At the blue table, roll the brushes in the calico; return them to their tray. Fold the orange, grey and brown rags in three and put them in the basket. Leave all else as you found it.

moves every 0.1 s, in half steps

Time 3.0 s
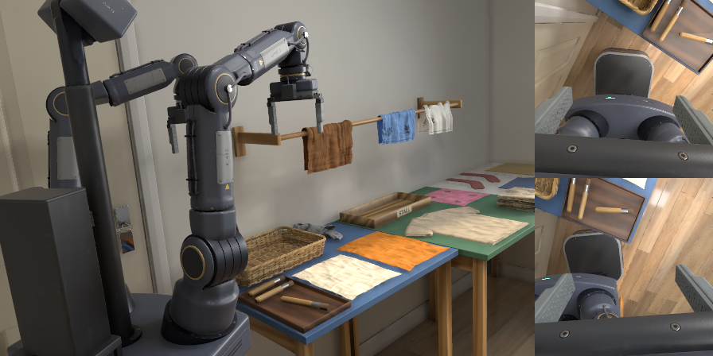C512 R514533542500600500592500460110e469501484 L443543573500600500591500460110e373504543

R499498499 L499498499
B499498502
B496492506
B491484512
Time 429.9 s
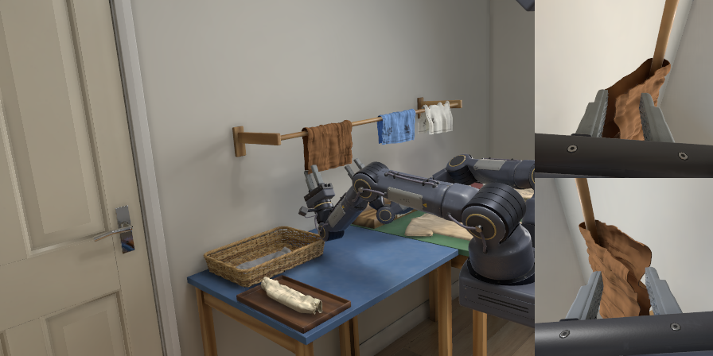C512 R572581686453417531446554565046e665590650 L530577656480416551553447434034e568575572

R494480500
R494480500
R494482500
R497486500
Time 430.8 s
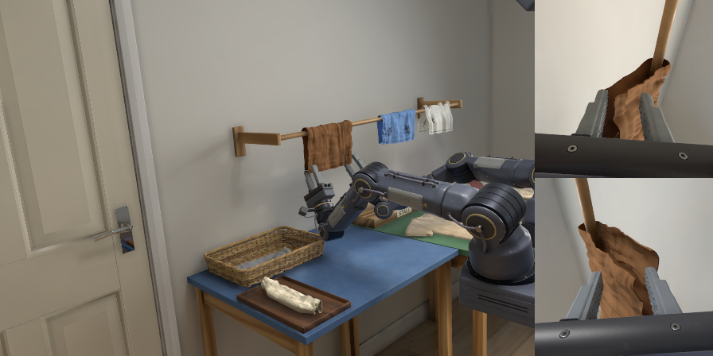C512 R570577687454417531446554565046e664588650 L530577656480416551553447434034e568575572

hold
hold
R501498496
R501498496500500500495 L500498497500500500495
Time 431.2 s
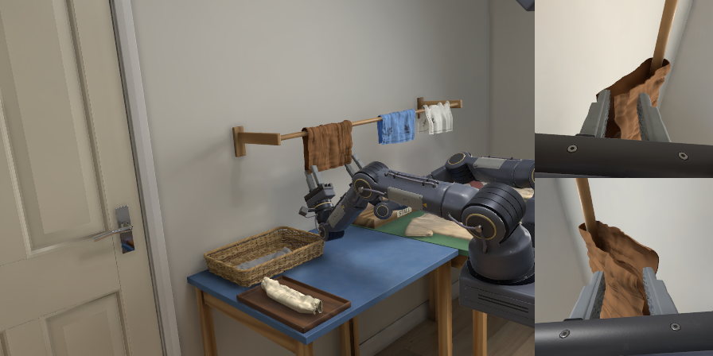C512 R570577687454417530446553565036e664588649 L530578655480416551553447434024e568575572

hold
R501498499500500500495 L501498499500500500495
hold
R501498499500500500495 L503498497500500500495
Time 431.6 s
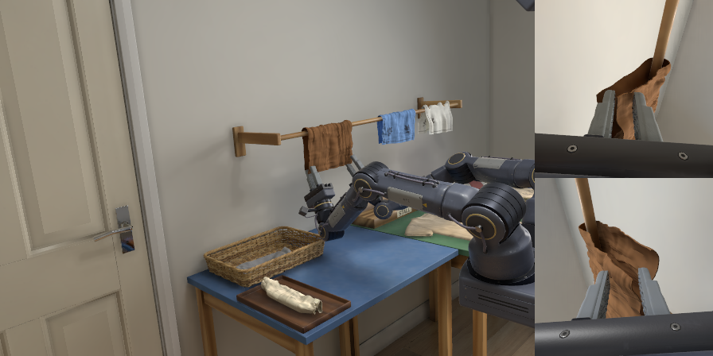C512 R570577687454417530446554565026e664588649 L530578656480417551553447434014e568575572

hold
R503498497500500500495 L500496497500500500496
hold
R501498499500500500495 L501498499501500501497
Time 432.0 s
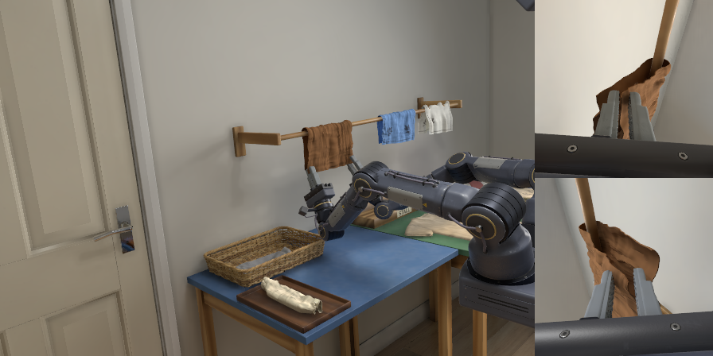C512 R570577687454417530446554565016e664588649 L530577656480417551553447434004e567575571

hold
R500498497500500500495 L503498497500500500497
L501498496
R503498497500500500497
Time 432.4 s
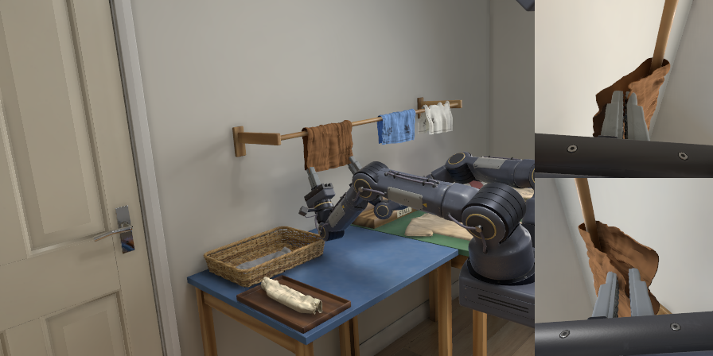C512 R570577687454417531446554565005e664588649 L530577655480416551553447434002e568575572

hold
R501498499500500500497 L501498499
L501498499500500500505
hold
